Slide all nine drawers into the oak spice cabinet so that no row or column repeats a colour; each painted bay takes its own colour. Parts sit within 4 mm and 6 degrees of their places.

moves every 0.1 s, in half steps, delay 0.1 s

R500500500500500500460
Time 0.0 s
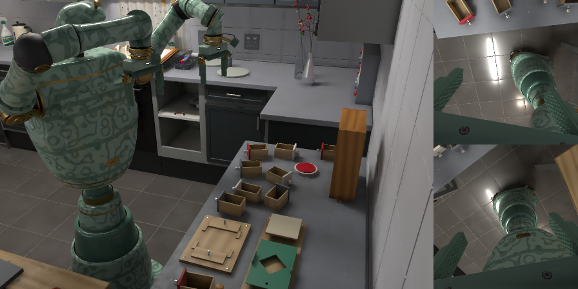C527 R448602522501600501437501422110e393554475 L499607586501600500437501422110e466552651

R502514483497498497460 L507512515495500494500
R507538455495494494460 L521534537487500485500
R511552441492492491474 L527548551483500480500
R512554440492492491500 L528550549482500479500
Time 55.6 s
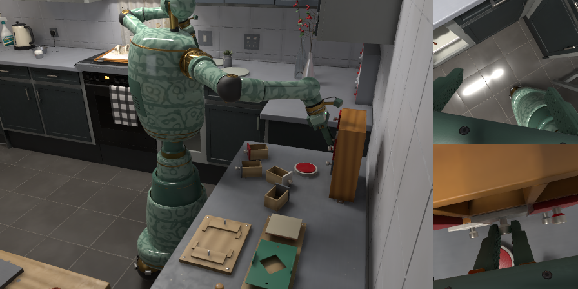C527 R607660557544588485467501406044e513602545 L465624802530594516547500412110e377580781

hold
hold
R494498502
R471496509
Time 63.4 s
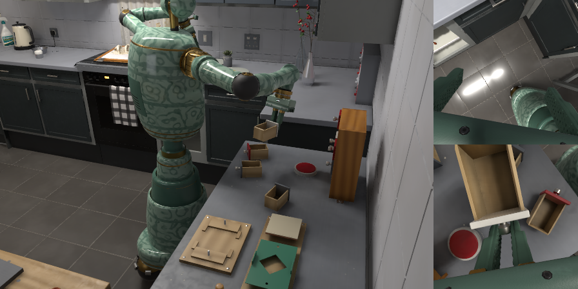C527 R559661599481595474420500560014e531604555 L465624801530594516547500412110e377580781

R511462579496424501500
R514460579496424501500e564476561
R520460580497424503500e558454563
R524458579496424501500e548446564 Le500502500
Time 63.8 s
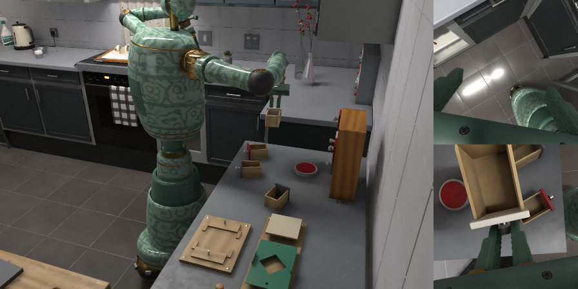C527 R561653617498594465400501508014e544599568 L465624801530594516547500412110e377581781

R527460579497424500500
R529460578497424500500
R533460580497424500500
R537460579497424497500
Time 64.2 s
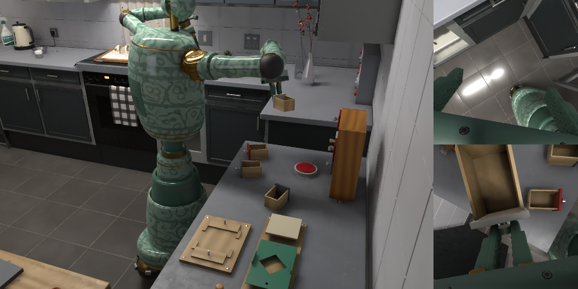C527 R567644634517592466412500453014e552590582 L465624802530594516547500412110e377581781

R540460579497424497500
R543460579499424496500
R540462573500428497500
R540466566500436497500
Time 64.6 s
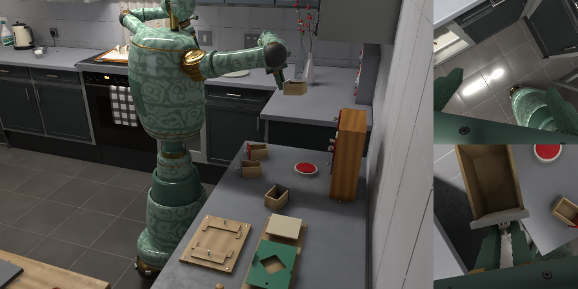C527 R576636651535591479450500414014e554584590 L465624802530594516547500412110e377581781

R533472556500446497500
R527478545500456497500
R516486526502474499500
hold
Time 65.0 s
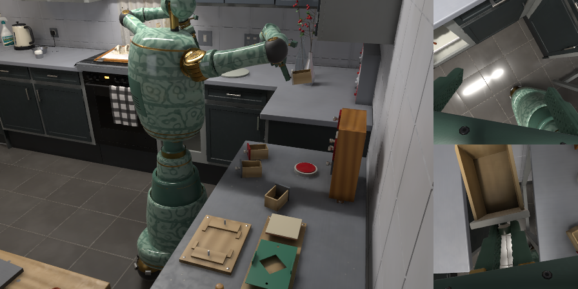C527 R583631662542591493485500401014e555582593 L465624802530594516547500412110e377581781

hold
hold
hold
B498497499
